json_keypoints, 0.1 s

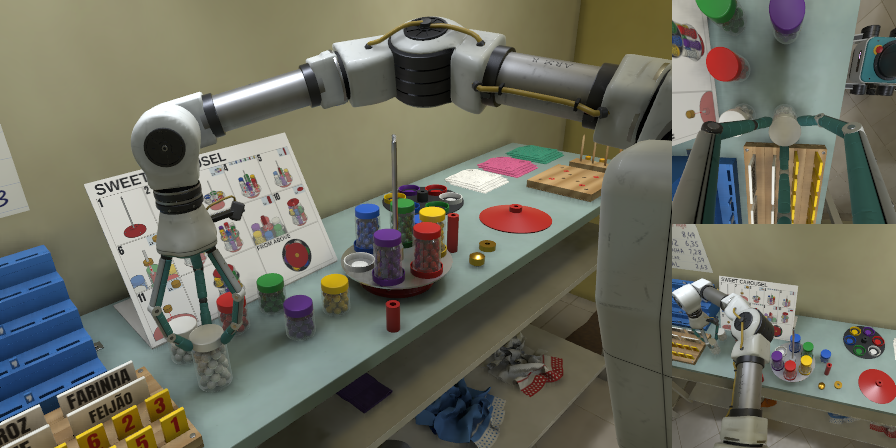R 567 196 89, 0 0 -100, -88 47 0, 43, tips 0 -26 199, 24 15 199, -25 15 199. Base. Camera -36 434 527, 70 -58 -41, -66 -75 -6
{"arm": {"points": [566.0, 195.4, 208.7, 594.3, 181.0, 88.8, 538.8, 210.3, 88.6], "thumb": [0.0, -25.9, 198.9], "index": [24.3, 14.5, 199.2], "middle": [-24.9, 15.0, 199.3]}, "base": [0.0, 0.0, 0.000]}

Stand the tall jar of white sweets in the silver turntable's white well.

{"arm": {"points": [566.9, 191.6, 242.5, 588.7, 180.6, 122.6, 546.2, 203.0, 122.5], "thumb": [0.0, -9.8, 194.5], "index": [3.9, 2.6, 192.7], "middle": [-3.3, 1.1, 191.6]}, "base": [0.0, 0.1, 0.000]}
